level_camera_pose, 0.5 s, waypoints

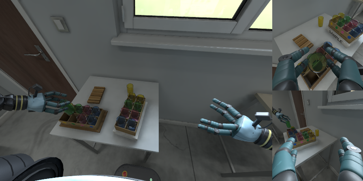R 297 363 196, -69 22 69, 71 2 70, 112, tips 19 -66 131, 19 66 131, -19 66 131, -19 -66 131. L -370 424 296, 59 65 49, 63 1 -77, 42, tips 19 29 131, 19 -29 131, -19 -30 131, -19 31 131. Base. Camera 627, 0 75 66, 100 0 0
R574591299431522569571502570112t500500500i500500500m500500500r500500500 L407606324559565549563501423042t500500500i500500500m500500500r500500500 B500500500

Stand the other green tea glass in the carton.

L408616321561565546560500420042m500511498r500488498
